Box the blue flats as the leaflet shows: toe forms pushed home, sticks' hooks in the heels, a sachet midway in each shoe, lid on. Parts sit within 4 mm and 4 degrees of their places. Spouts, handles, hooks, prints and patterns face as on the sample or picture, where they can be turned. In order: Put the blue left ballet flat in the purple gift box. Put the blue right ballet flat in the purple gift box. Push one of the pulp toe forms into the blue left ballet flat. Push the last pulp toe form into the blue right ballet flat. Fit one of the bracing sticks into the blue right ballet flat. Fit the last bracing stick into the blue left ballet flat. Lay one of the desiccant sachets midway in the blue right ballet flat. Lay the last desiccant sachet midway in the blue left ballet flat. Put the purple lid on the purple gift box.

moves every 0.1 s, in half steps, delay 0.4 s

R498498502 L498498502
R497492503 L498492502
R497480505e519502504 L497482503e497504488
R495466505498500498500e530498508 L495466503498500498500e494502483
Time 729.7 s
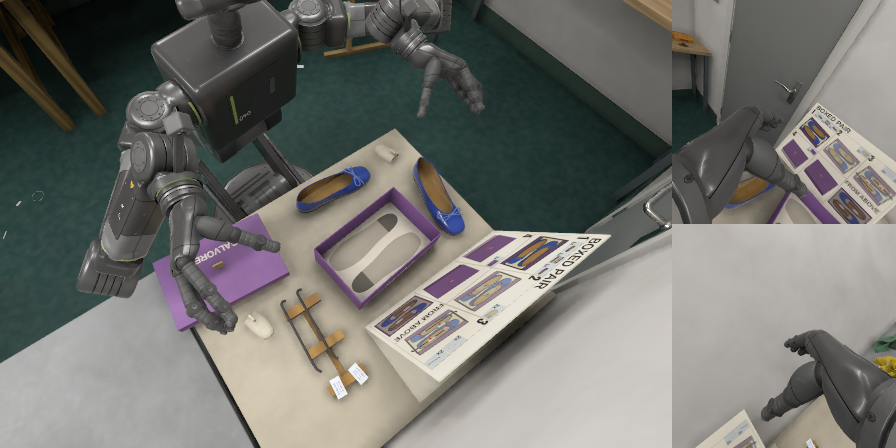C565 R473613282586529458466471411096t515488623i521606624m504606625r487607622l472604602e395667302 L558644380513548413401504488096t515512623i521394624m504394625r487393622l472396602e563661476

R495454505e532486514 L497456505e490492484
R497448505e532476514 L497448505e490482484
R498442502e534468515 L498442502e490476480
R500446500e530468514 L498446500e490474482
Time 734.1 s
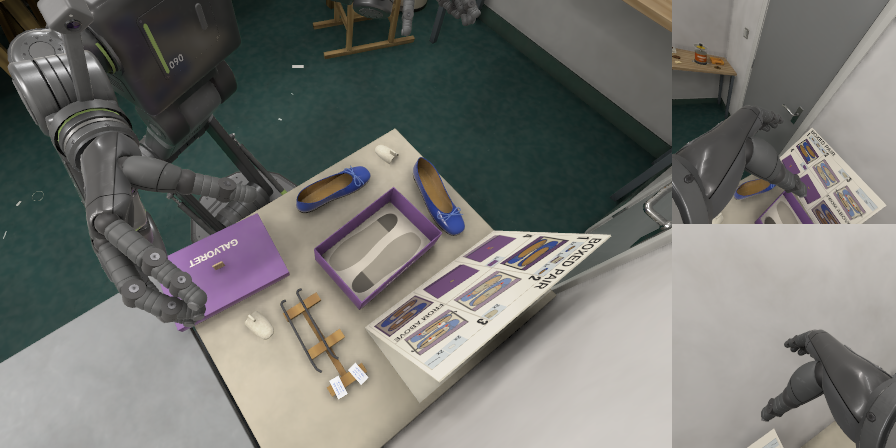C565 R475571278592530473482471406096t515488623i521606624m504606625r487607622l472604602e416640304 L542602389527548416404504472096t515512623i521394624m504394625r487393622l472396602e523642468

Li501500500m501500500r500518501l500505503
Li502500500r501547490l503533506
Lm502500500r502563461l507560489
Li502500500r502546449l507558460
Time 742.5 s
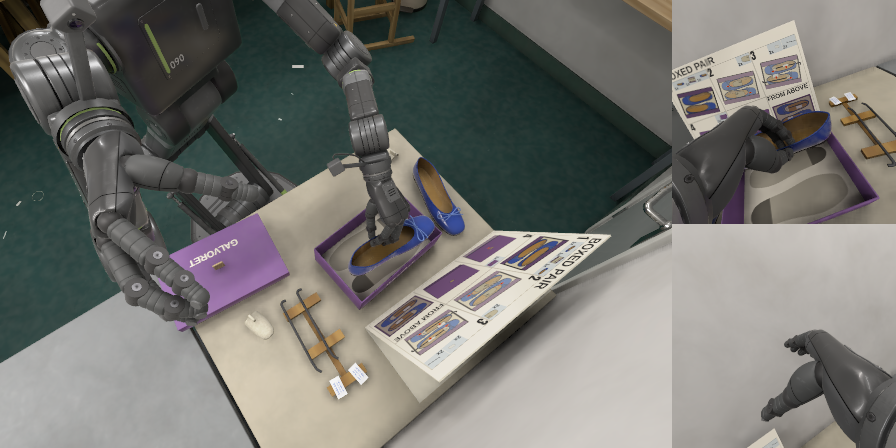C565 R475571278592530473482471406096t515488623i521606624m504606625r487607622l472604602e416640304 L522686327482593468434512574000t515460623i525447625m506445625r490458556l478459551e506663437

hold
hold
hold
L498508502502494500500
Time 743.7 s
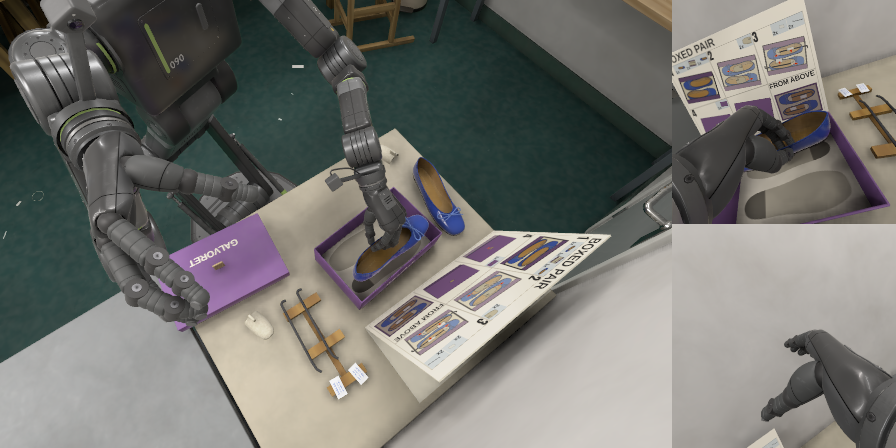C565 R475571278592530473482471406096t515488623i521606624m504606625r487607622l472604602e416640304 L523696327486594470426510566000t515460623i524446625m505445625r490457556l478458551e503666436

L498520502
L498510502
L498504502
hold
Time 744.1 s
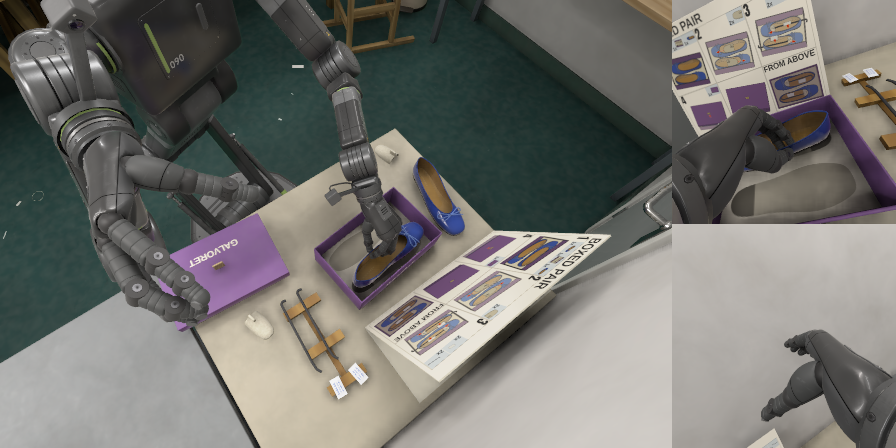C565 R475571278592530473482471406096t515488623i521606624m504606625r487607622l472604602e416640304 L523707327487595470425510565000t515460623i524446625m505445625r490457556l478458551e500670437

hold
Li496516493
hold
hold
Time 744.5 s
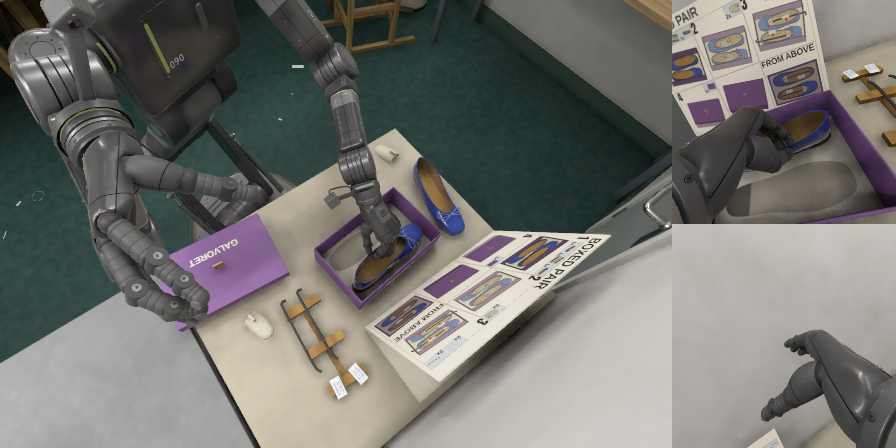C565 R475571278592530473482471406096t515488623i521606624m504606625r487607622l472604602e416640304 L523710327487595470425510565000t515460623i524446625m505445625r490457556l478458551e499671436

L500500502498502502500
L500502500497504503500
L502506500
L500510500498502500500t503480493i493511495m500510495
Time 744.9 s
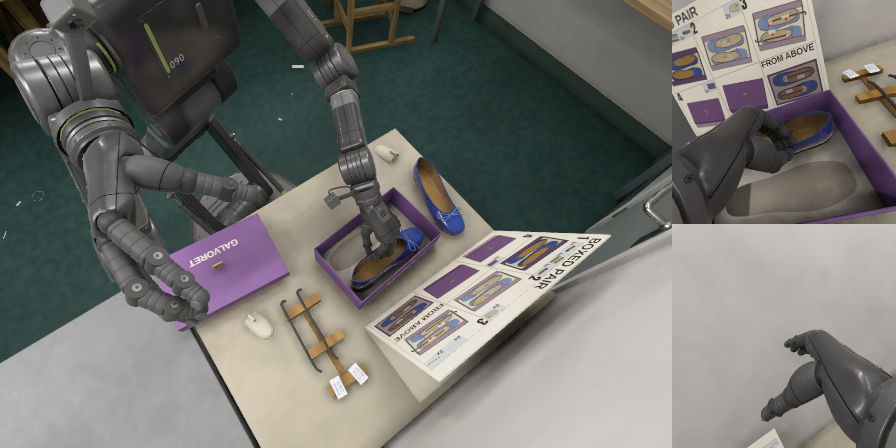C565 R475571278592530473482471406096t515488623i521606624m504606625r487607622l472604602e416640304 L523710327487595470425510565000t515461624i527449625m505445625r490457556l478458551e499671436

Lt501493498i497503499m500504498
L498500502t500501500i501500500m500499500
Lt500501500i502500500
Lt500502500i501499500m500498500
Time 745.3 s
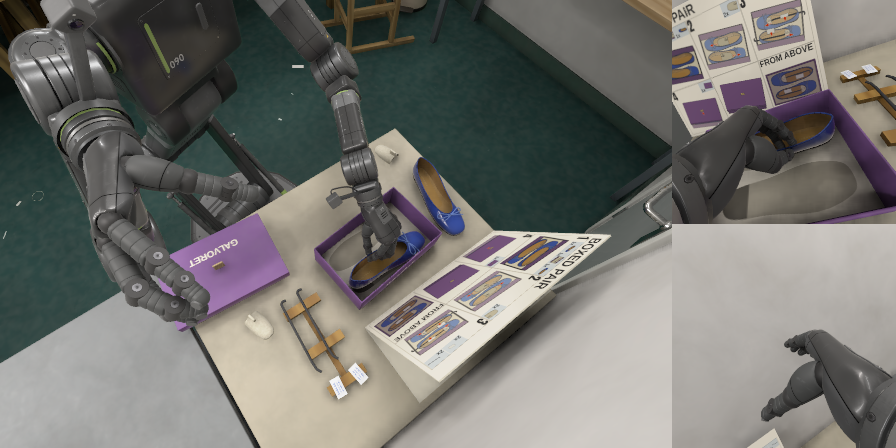C565 R475571278592530473482471406096t515488623i521606624m504606625r487607622l472604602e416640304 L523711327485594469426510566000t515462624i527449624m505445625r490457556l478458551e499671436

Lt500502499i501498499m500498499
L499494504m500498500
L499486504t500506500i500491500m500494500r500502502l500501502
L500474502t500504501r500501504l501503503
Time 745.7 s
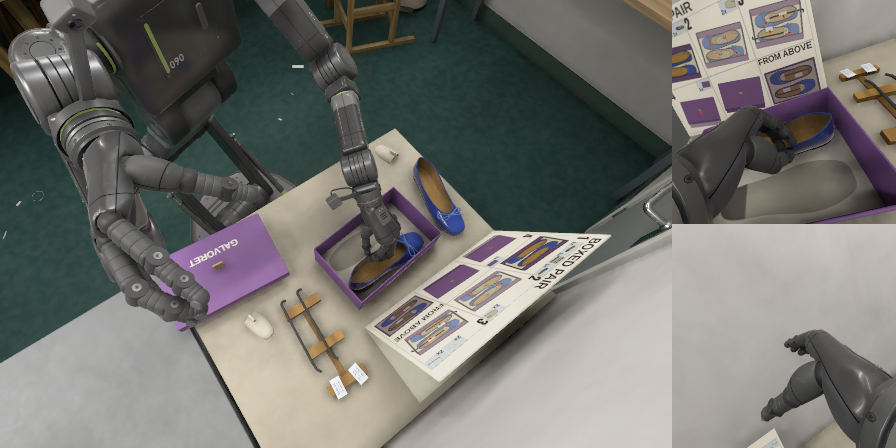C565 R475571278592530473482471406096t515488623i521606624m504606625r487607622l472604602e416640304 L523712327485594469426510566004t515464624i528447625m505443625r490457556l478458551e499671436

L500460502i497493501m501496500r501503505l501502505
L498448502r500501506
L498434502i497499500e522478497
L500424502i498499500r500500504l500500502
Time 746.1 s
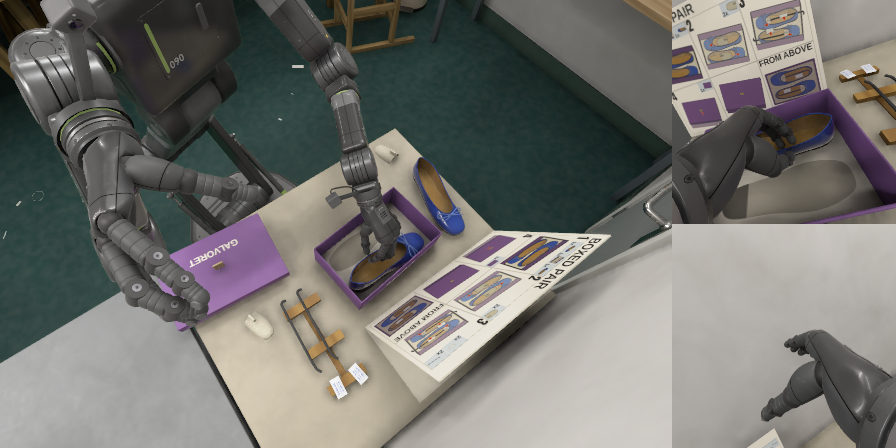C565 R475571278592530473482471406096t515488623i521606624m504606625r487607622l472604602e416640304 L523711327485594469426510566012t515468624i528442625m505439625r490458557l478459552e499671437

L500434502
L498456502r500500502l500500502
L498476502t500501500
L500486502r500500501l501500502
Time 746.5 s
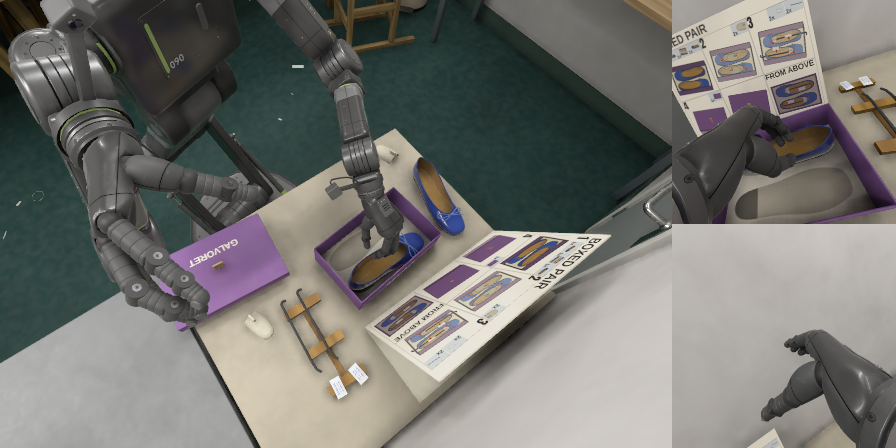C565 R475571278592530473482471406096t515488623i521606624m504606625r487607622l472604602e416640304 L523699327485594469426511566017t515469625i525437625m506437625r490460563l478461556e501669437

hold
hold
hold
L507496515500494500500
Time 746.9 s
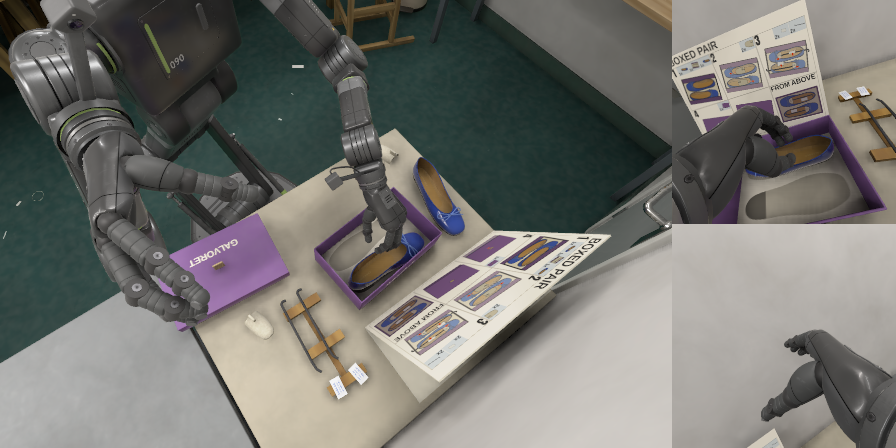C565 R475571278592530473482471406096t515488623i521606624m504606625r487607622l472604602e416640304 L523692327485594469426510566018t515470625i524437625m506437625r490460565l478461558e504665436

L518496527502488502500
L536498545504478501500
L549498559504468501500
L563498576506460501500
L572498587506454501500e513502540
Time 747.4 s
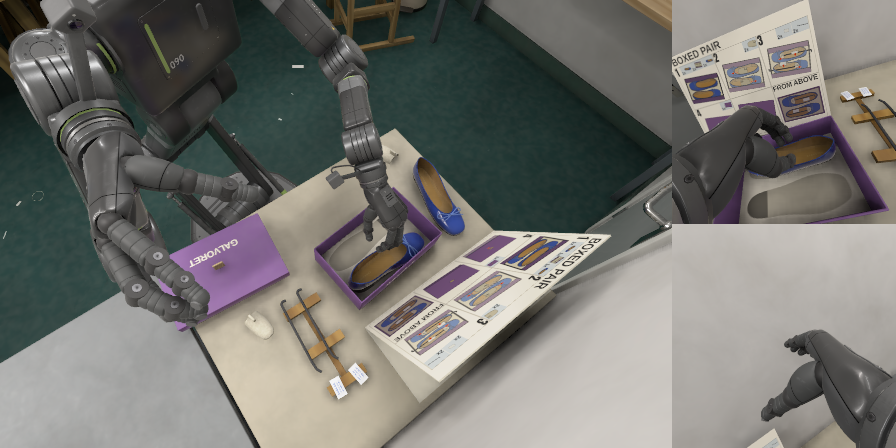C565 R475571278592530473482471406096t515488623i521606624m504606625r487607622l472604602e416640304 L524691328486594469424510564019t515470625i524437625m506437625r490460566l479461559e504665436

L579498593507450503500e515498540
L580500595509450502500e514498536
L580504595509450504500e511498530
L579510591507450505500e507498525
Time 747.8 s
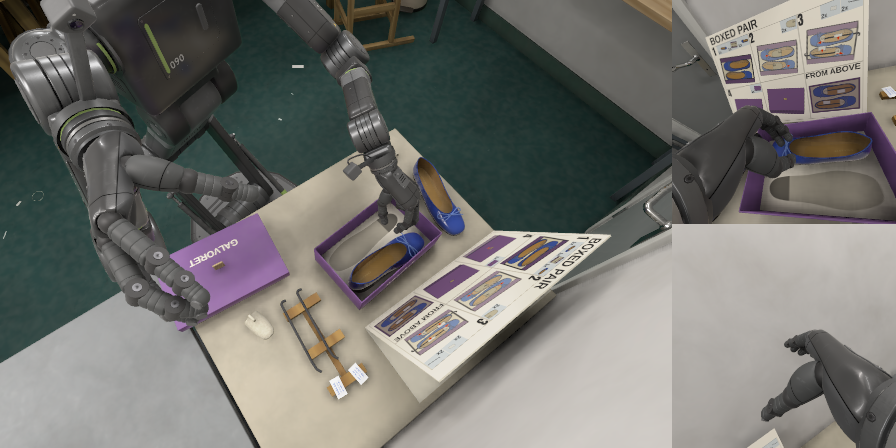C565 R475571278592530473482471406096t515488623i521606624m504606625r487607622l472604602e416640304 L535691341492595470411507546019t515470625i524437625m506437625r490460566l479461559e505667442

L579522591507448505500e505498522
L574530588507450503500e503500516
L563534576507456503500e502500510
L553532564505462503500
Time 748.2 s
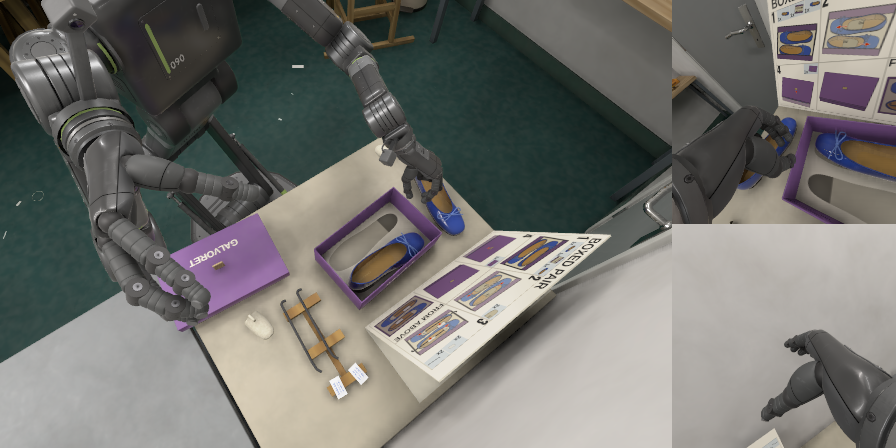C565 R475571278592530473482471406096t515488623i521606624m504606625r487607622l472604602e416640304 L551692359500596473401503512019t515470625i524437625m506437625r490460566l479461559e508667450

L538524545503472503500
L523516530502482502500
L509506514
L504502507500496500500
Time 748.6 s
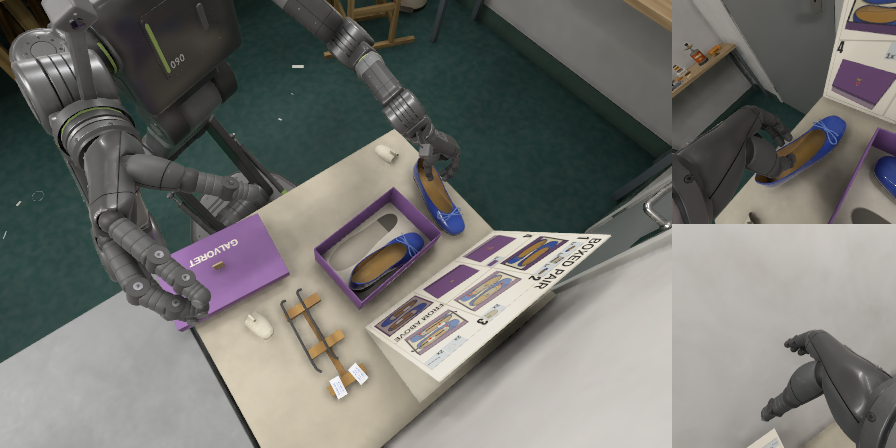C565 R475571279592530473482471406096t515488623i521606624m504606625r487607622l472604602e416640304 L566699376505598478402501479019t515470625i524437625m506437625r490460566l479461559e509667454

hold
hold
hold
hold
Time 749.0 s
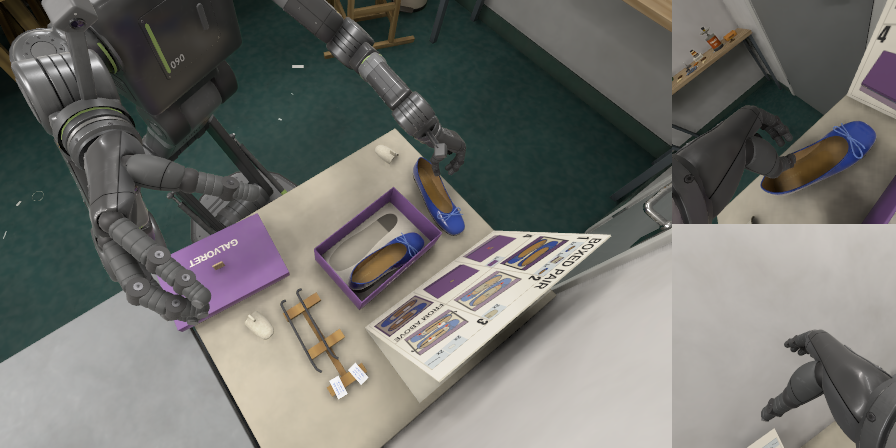C565 R475571279592530473482471406096t515488623i521606624m504606625r487607622l472604602e416640304 L571702382506598480405500468019t515470625i524437625m506437625r490460566l479461559e509667454

hold
L498498500
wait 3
L498510500
L498526502500502500500
L500540502
L500544500t500496500i500502500m500502500
L500536498500500498500t500494500i500504500m500505500
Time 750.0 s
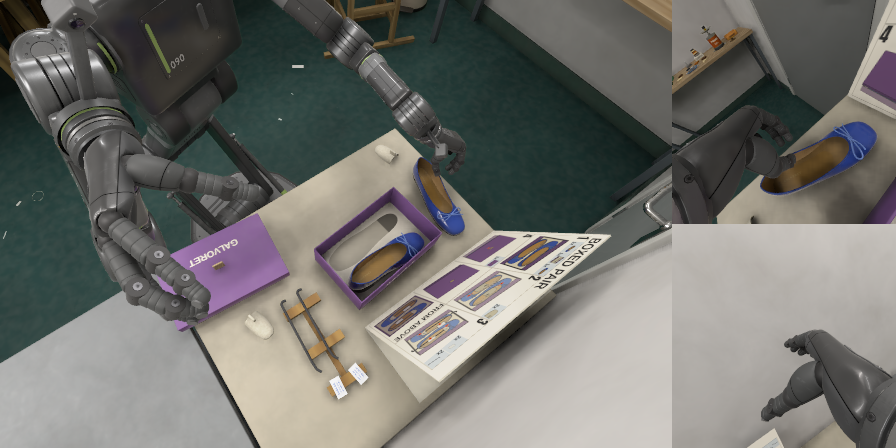C565 R475571279592530473482471406096t515488623i521606624m504606625r487607622l472604602e416640304 L571702382506598480405500468019t515470625i524437625m506437625r490460566l479461559e509667454

L498526500i500504500
L498512500t500495500i500505500m500505500
Lt500495500i500505500m500505500
Lt500495500i500505500m500505500
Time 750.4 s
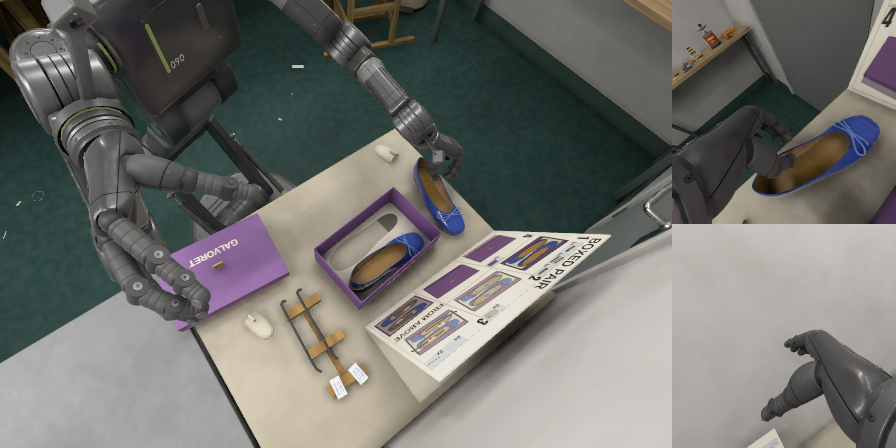C565 R475571279592530473482471406096t515488623i521606624m504606625r487607622l472604602e416640304 L571709381506598480405499468018t515470625i524437625m506437625r490460566l479461559e507669454

L500498502t500495500i499505500m500505500
Lt500499500i499500500m500503500
Lt501488496i498505498m500504498r500500499l500500499
Lt502477490i498509496m499508495r500500497l500500497
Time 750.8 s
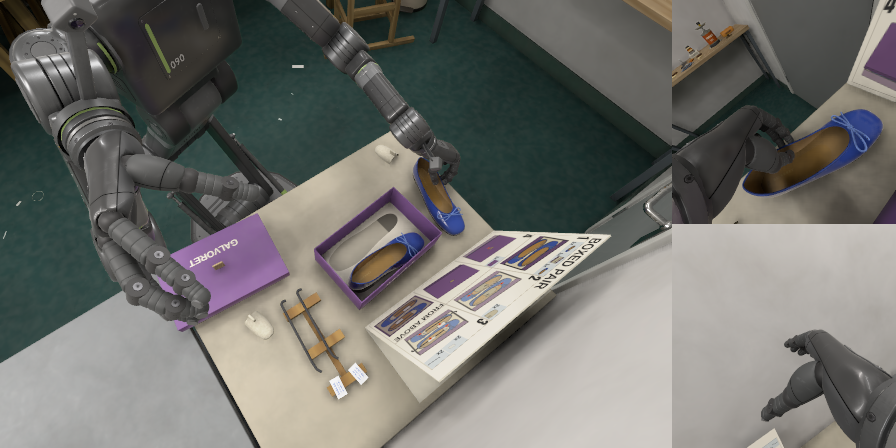C565 R475571279592530473482471406096t515488623i521606624m504606625r487607622l472604602e416640304 L571713381507598480405500468005t515463625i524442625m506443625r490460566l479461559e506670453

Lt503470485i497514494m499512492
L498498502t503472486r500500497
L498490502i497514494m499514493r500500497l501499498
L498478502l501499498
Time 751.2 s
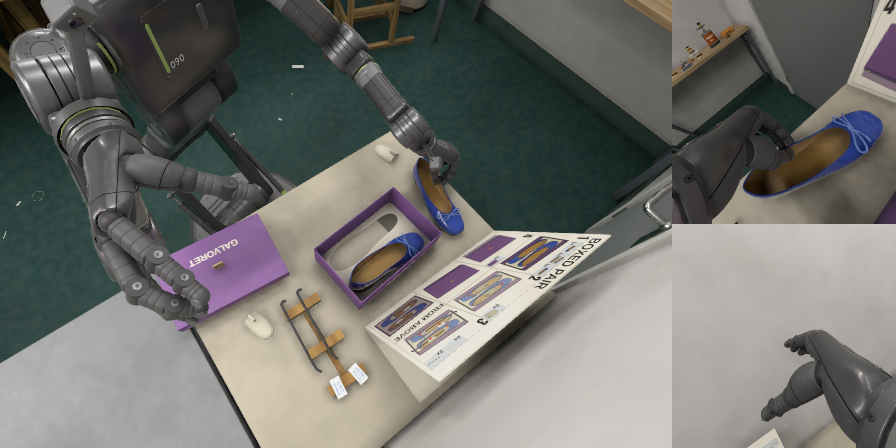C565 R475571279592530473482471406096t515488623i521606624m504606625r487607622l472604602e416640304 L571713381507598480405500468002t515462625i523444626m506446626r490460566l479461559e506670453

L500462500t503473487r500500497l501499498
L498446500500502500500r500500497l500500498
L498434500500506500500e520478506
L496424499500514502500m496513492r500499497l500500498e523472511
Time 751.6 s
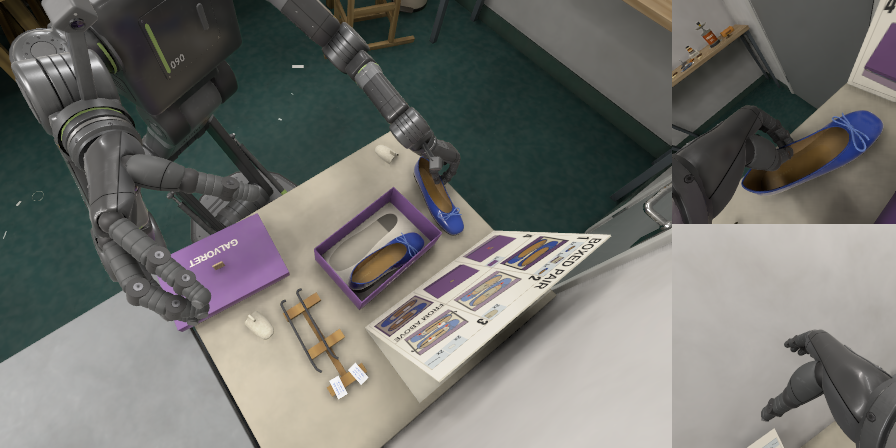C565 R475571278592530473482471406096t515488623i521606624m504606625r487607622l472604602e416640304 L571713381507598480405500468000t515459624i523445625m508446625r490460562l479461556e506670453

L492416493501526504500e526470515
L484412485499542504500e526470517
L474414475499552504500m497513493r499499499l500499499
L461426459499556506500
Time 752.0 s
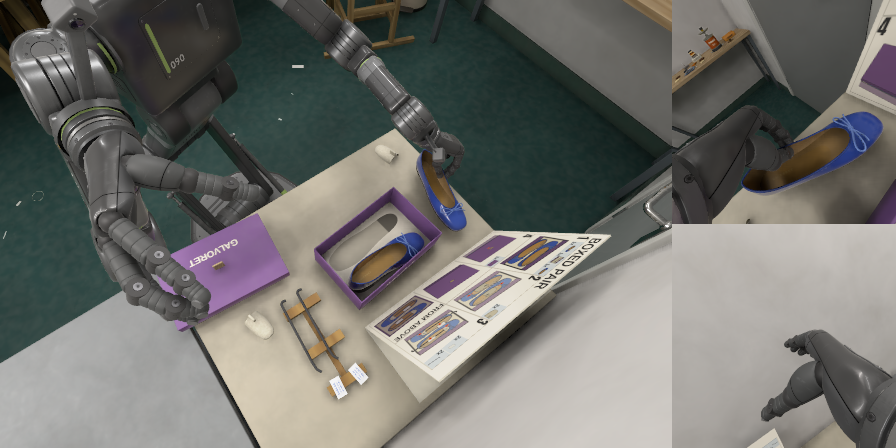C565 R475571278592530473482471406096t515488623i521606624m504606625r487607622l472604602e416640304 L571703381507598480405500470000t516459624i523445625m509446625r490460559l479460554e508667454

L445452446499556506500
L432470431499556506500r500498499l500499499
L422488423501556506500
L419496419501554506500
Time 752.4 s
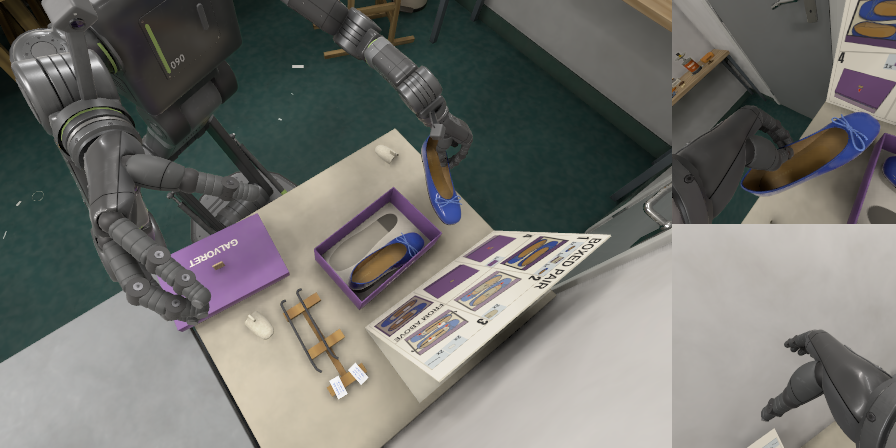C565 R475571279592530473482470406096t515488623i521606624m504606625r487607622l472604602e416640304 L568686378499598479400498496000t515459624i523445625m507446625r490459557l479460552e513661457

L419508419501554506500
L419514419501554506500
L427518428501550504500e490492451
L438518440501542504500
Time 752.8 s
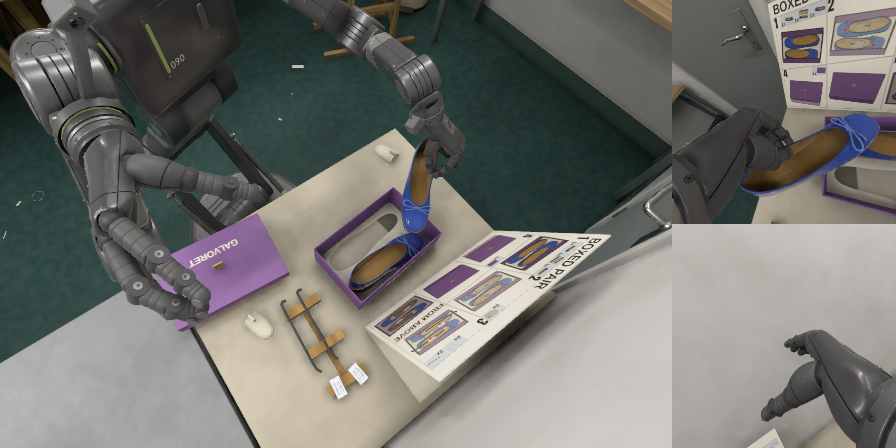C565 R475571279592530473482470406096t515488623i521606624m504606625r487607622l472604602e416640304 L555680365487598483406494534000t514459624i522445625m504446625r490457556l478458551e514659452

L453516455501532504500
L467512468500524502500
L480506484500514500500
L490502494500506500500t503473488m501512494
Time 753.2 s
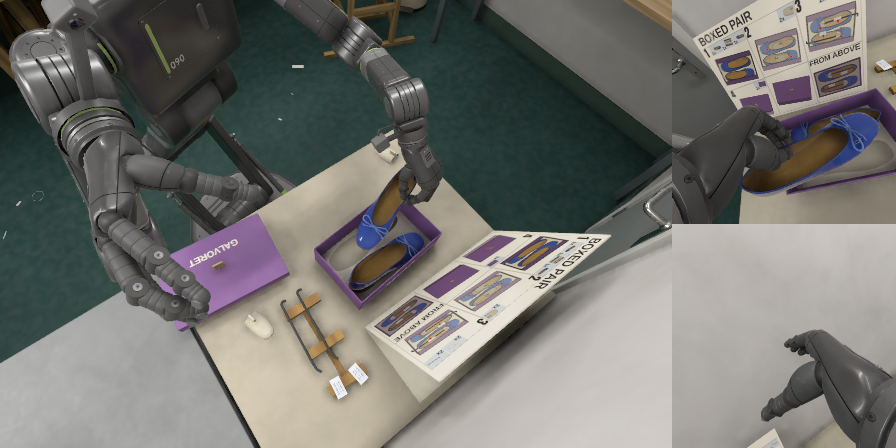C565 R475571278592530473482471406096t515488623i521606624m504606625r487607622l472604602e416640304 L539683349479597491426490566000t514459624i522445625m504446625r490457556l478458551e512658442

L496500499
hold
L498498502498500500500
hold
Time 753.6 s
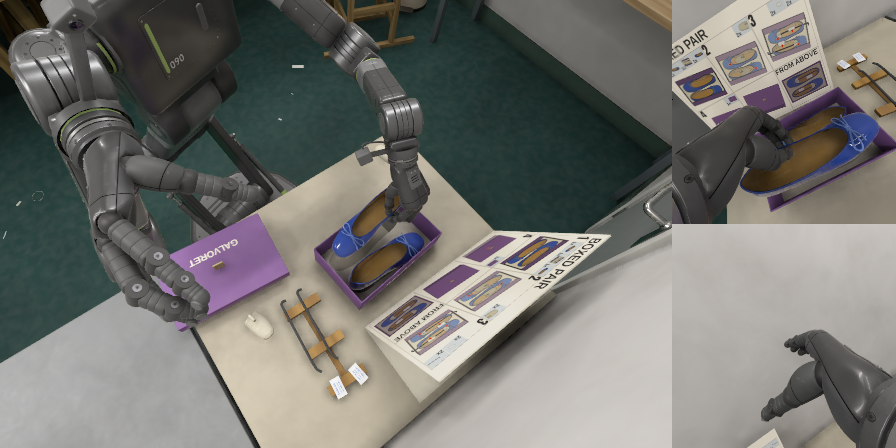C565 R475571278592530473482471406096t515488623i521606624m504606625r487607622l472604602e416640304 L531686341476597496439488578000t514459624i522445625m504446625r490457556l478458551e510657436

hold
hold
hold
hold
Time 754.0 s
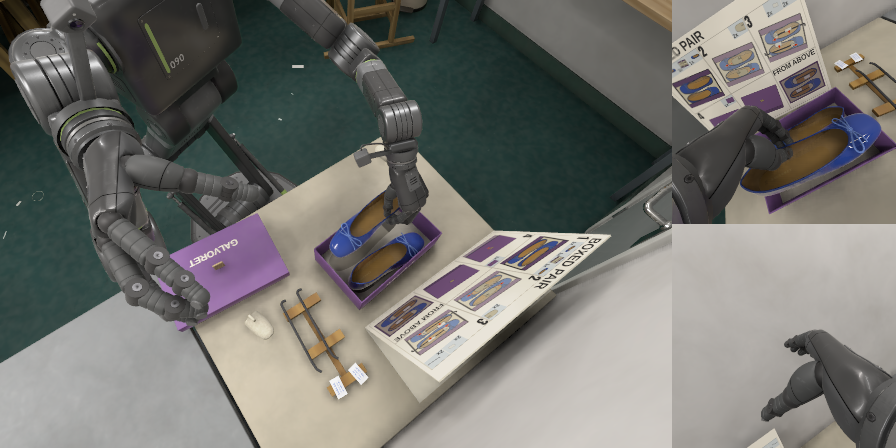C565 R475571278592530473482471406096t515488623i521606624m504606625r487607622l472604602e416640304 L531686341476597496440488579000t514459624i522445625m505446625r490457556l478458551e510657436

L501498506
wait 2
L498496502
hold
L498498502
L498508502495500497500t502473487m500513493
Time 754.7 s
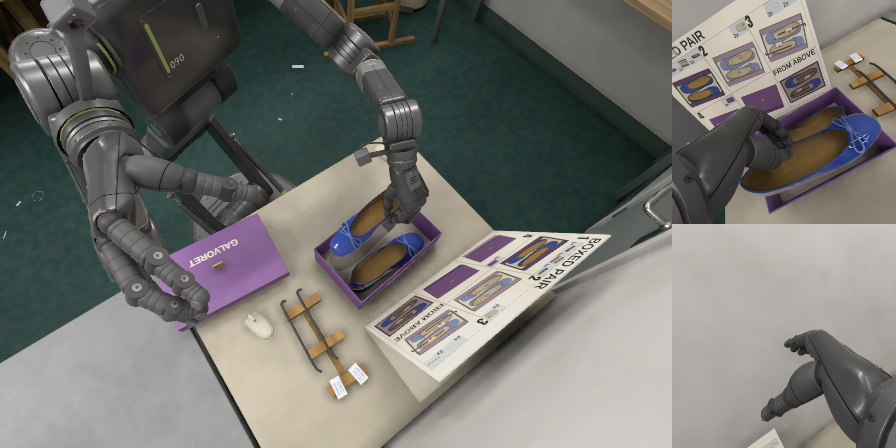C565 R475571278592530473482471406096t515488623i521606624m504606625r487607622l472604602e416640304 L531686341476597496440488579000t514459624i522445625m505446625r490457556l478458551e510658437

L499520504489500496500
L499542506484498493500
L500558508479498490500
L497570507484500491500
L499570504491500496500
L498560502
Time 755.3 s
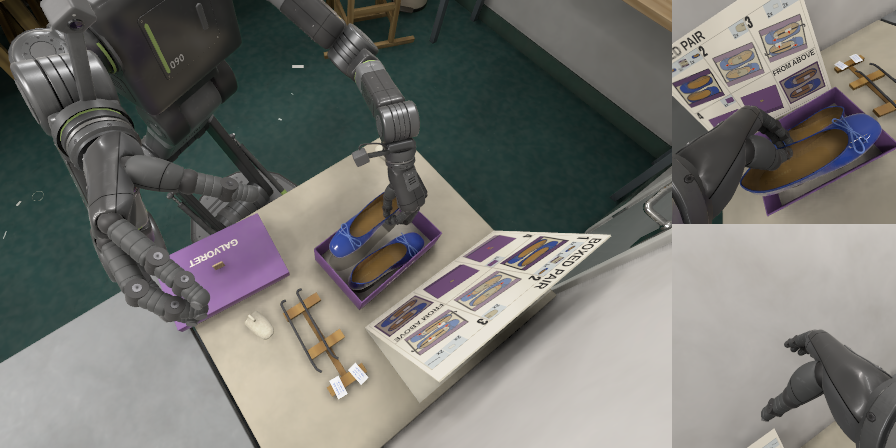C565 R475571278592530473482471406096t515488623i521606624m504606625r487607622l472604602e416640304 L531688341477597493439492579000t514459624i522445625m505446625r490457556l478458551e510660438

L498550500
L498534502
L498522502
L500510502
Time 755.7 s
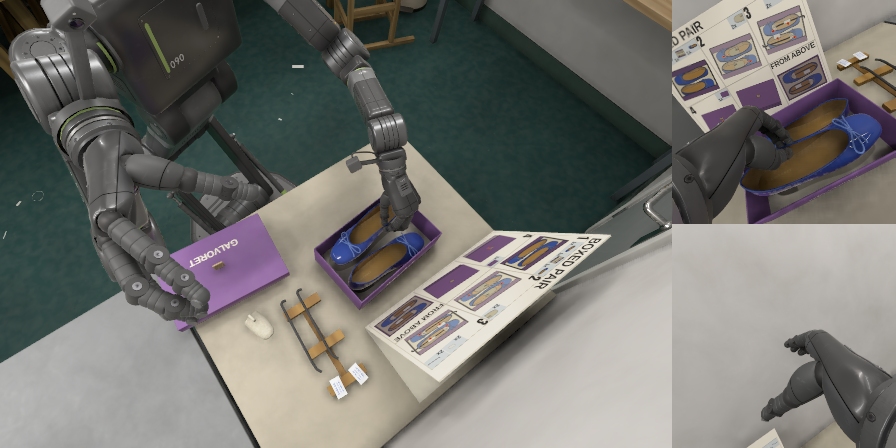C565 R475571279592530473482471406096t515488623i521606624m504606625r487607622l472604602e416640304 L531701341482597483439503579000t514459624i522445625m505446625r490457556l478458551e505668445

L500504502
hold
hold
hold
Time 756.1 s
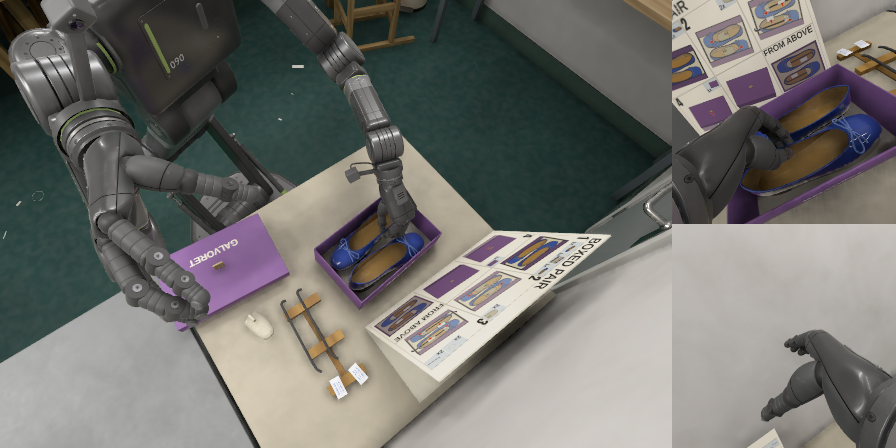C565 R475571278592530473482471406096t515488623i521606624m504606625r487607622l472604602e416640304 L531710341482597483439503579000t514459624i522445625m505446625r490457556l478458551e503671445

L498500502500498500500
L498502502500496502500
L498506502
L498508502t501480492i499510496m500510495
L498504502t500493498i500504499m500504499
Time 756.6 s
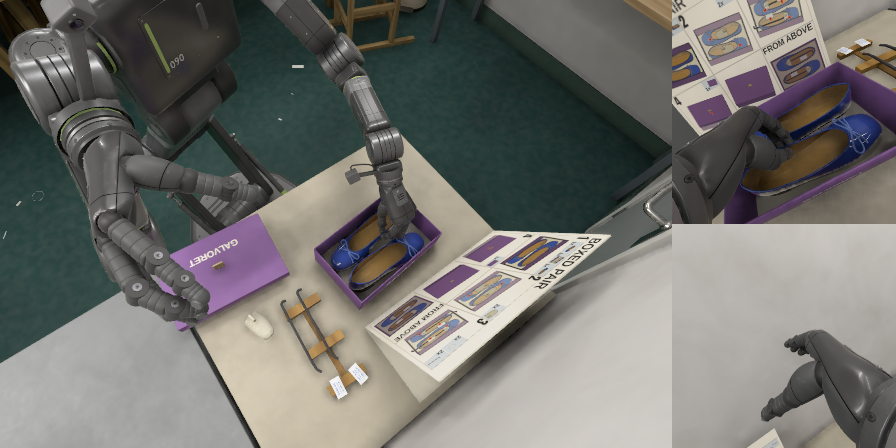C565 R475571278592530473482471406096t515488623i521606624m504606625r487607622l472604602e416640304 L531710341482597483439503579000t514459624i522445625m505446625r490457556l478458551e503671445

Lt500501500i500499500m500499500
Lt500501500i499498500
L500496502t500499500i499501500m500501500
L500486502t500499500i500501500m500501500
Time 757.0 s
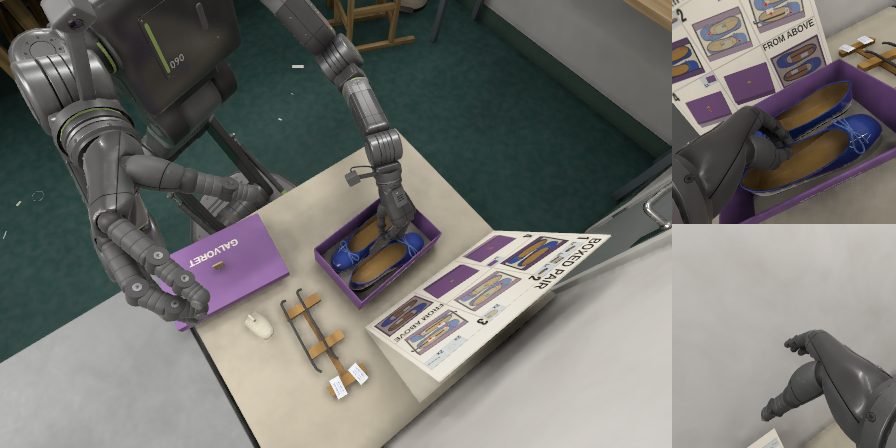C565 R475571278592530473482471406096t515488623i521606624m504606625r487607622l472604602e416640304 L531712341482597483437502578000t514459624i523445625m506446625r490457556l478458551e502671445

L498474502t500502500i500497500m500497500
L498458502t500508499i500491500m500491499r500502504l500501503
L500446502t501509499i501492500m500490499r500501503
L500432502t501506500i501497500m501494500r500502507l501502506e522476499
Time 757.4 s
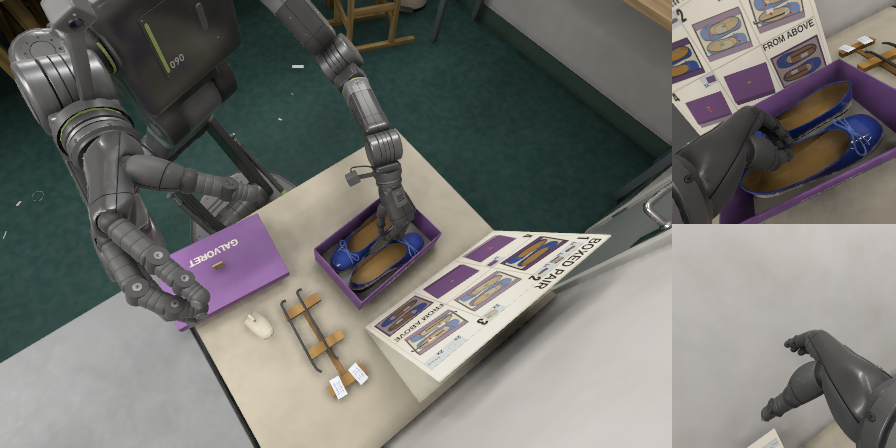C565 R475571278592530473482471406096t515488623i521606624m504606625r487607622l472604602e416640304 L531712341482597483437502578003t514462625i522443626m505444626r490457556l478458551e502671445

L500424502t501502500m501500500r500500504l500501503
L498434502r500500504l500500503
L498454502r500500502l500500502
L498476502r500500502
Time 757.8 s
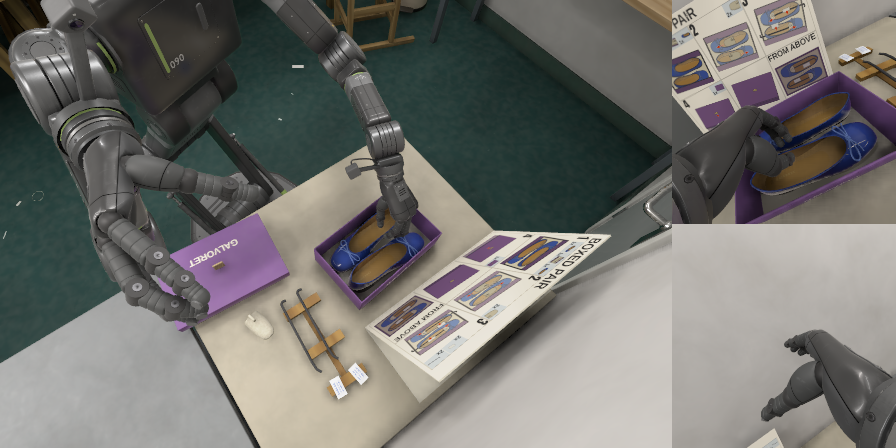C565 R475571278592530473482471406096t515488623i521606624m504606625r487607622l472604602e416640304 L531703341482597483437502578018t514469624i523436626m505436625r490458559l478459553e504670445

L500488502r500500502
L500494502r500500502l501500501
Lr500501501
Lr500501501
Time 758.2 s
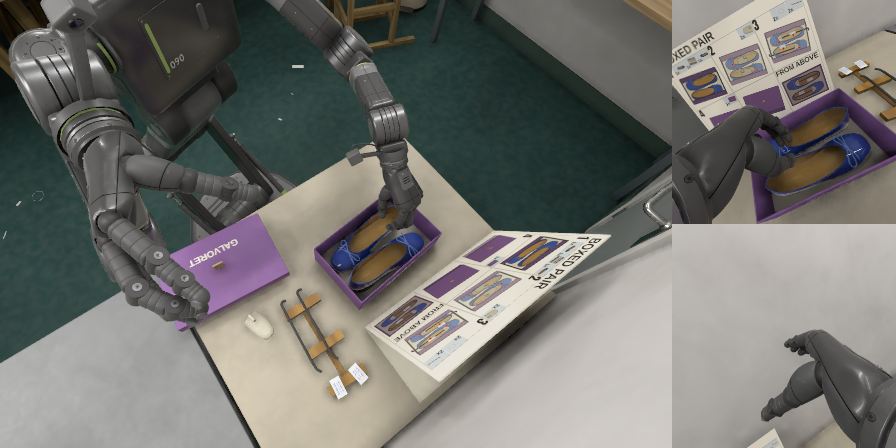C565 R475571278592530473482471406096t515488623i521606624m504606625r487607622l472604602e416640304 L531692341482597483437502578017t515470624i523438626m506437625r490459564l478460557e507665444

L498498502l500501501
hold
Rm500499500
Ri498500500m500485500r500492501l500499501
Ri496500500m500453485r500462496l502480507
Ri495500500m501444465r502437471l505448499
Rm502457453r502445450l507437472
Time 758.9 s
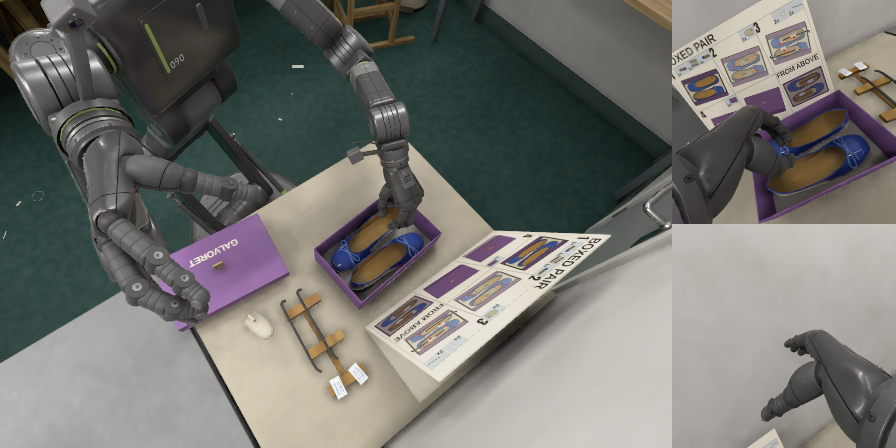C565 R475571278592530473482471406096t515488623i521606624m504606625r487607622l472604602e416640304 L531691341482597483437502578017t515470624i523438626m506437625r490460566l478461559e508665444

Ri498500500m502481463r502472451l505457452
Rr501495472
Rl500500481
Rr500501497
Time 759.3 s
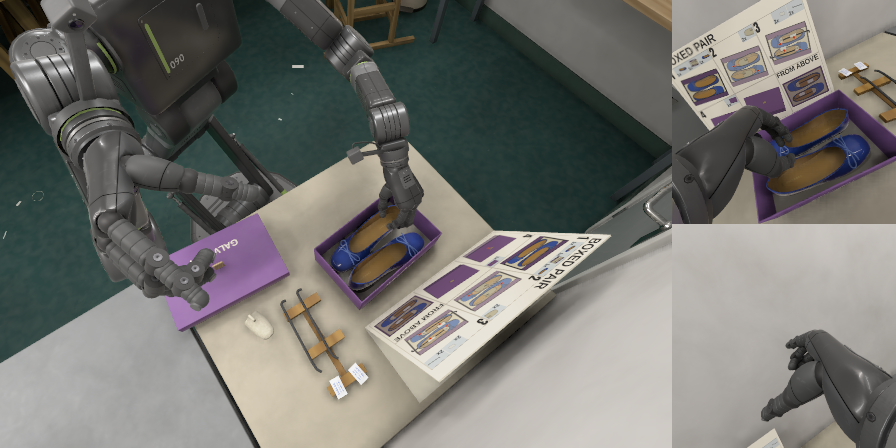C565 R475571278592530473482471406077t515488623i517605624m505554602r488554607l475568608e416640304 L531691341482597483437502578017t515470624i523438626m506437625r490460566l478461559e508665444

Rr500500498l501500498 Lt500501500i500497500
Lt500510502i500487502m499506496
Lt500525502i498472502m499518477
Lt500535500i495466500m499518462
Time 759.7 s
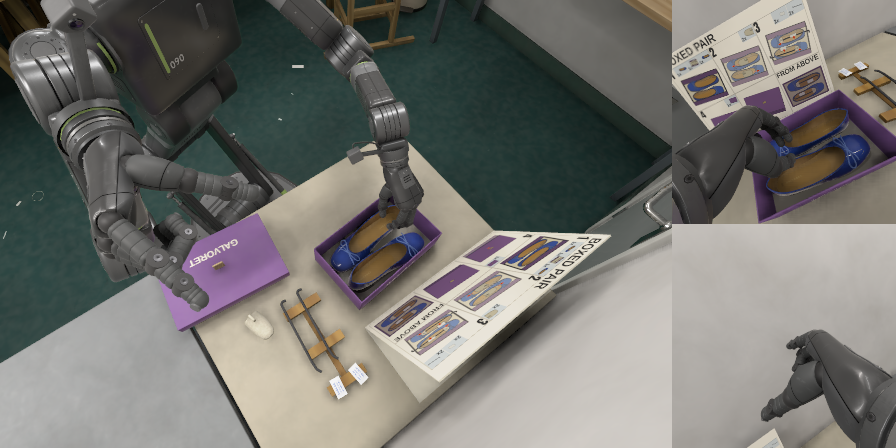C565 R475571278592530473482471406072t515488623i516605624m506543575r490540568l478539562e416640304 L531691341482597483437502578017t515470624i523438626m506437625r490460566l478461559e508665444

Lt500533497i495470496m501510459
Li494483496m501503475
Li496493497
Lm500501494
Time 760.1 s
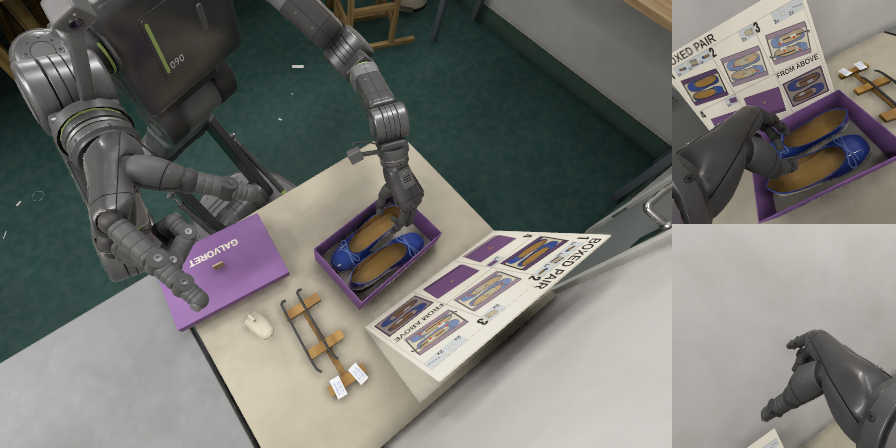C565 R475571278592530473482471406072t515488623i516605624m506543575r490540566l479539560e416640304 L531691341482597483437502578036t515485627i523418628m505451611r490460566l478461559e508665444

Lm500500496
Rt500505501i499496501 L499498506500496500500t500495501i499505500
L501500514498490500500t500489501i499510500
Rt500504501i500496501 L502502526498482500500t500487501i499510500
